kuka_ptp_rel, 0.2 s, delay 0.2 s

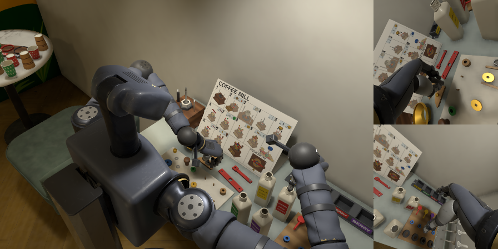R joints 105 85 -87 131 -104 77 -133, 440 -329 1140, 0 0 -100, 100 0 0, 96, tips 15 -12 123, 21 106 124, 4 106 125, -13 107 122, -28 104 102. L joints 90 25 -120 121 30 -60 79, 441 24 901, 10 13 -99, -78 62 0, 6, tips 16 -36 124, 24 -57 125, 6 -57 125, -10 -42 56, -22 -42 51. Torso joints 748. Base. Camera -221 -497 1939, 51 51 -70, 70 -71 -1

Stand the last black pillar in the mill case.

R: PTP_REL {A1 -0.13, A2 0.02, A3 -0.12, A4 0.12, A5 -0.21, A6 -0.14, A7 0.14}
L: PTP_REL {A1 2.69, A2 4.88, A3 0.36, A4 -1.17, A5 3.68, A6 -0.06, A7 -0.61}
L: GRIP(0.0)
SET_torso({t1 1.4})
